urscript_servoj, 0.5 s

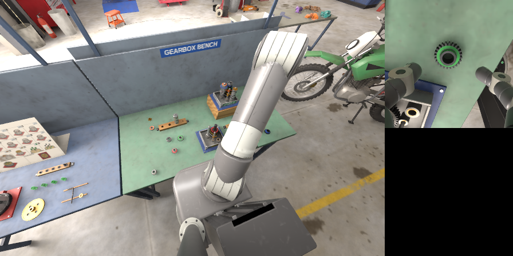R joints 42 36 -11 125 12 24 91, 323 -335 78, 0 1 -100, -97 -26 0, 74, tips 0 -49 176, 30 125 157, 0 48 178, -30 125 157. Torso joints 917. Base. Head -19 58. Camera 6 133 892, 51 -17 -84, -33 -95 0
servoj([0.7394, 0.6358, -0.1850, 2.1755, 0.2150, 0.4186, 1.5796])
rq_move(131)
set_thumb([0.000, -0.049, 0.176])
set_index([0.030, 0.125, 0.157])
set_middle([0.000, 0.048, 0.178])
set_ring([-0.030, 0.125, 0.157])
set_torso([0.917])
set_base([0.000, 0.000, 0.0000])
set_head([-0.3318, 1.0048])

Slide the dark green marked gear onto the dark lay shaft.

servoj([0.7584, 0.6709, -0.1645, 2.1727, 0.2437, 0.3717, 1.5740])
rq_move(135)
set_thumb([0.000, -0.047, 0.173])
set_middle([0.000, 0.046, 0.176])
set_ring([-0.030, 0.126, 0.156])
set_base([0.000, 0.000, -0.0003])
set_head([-0.3301, 1.0047])
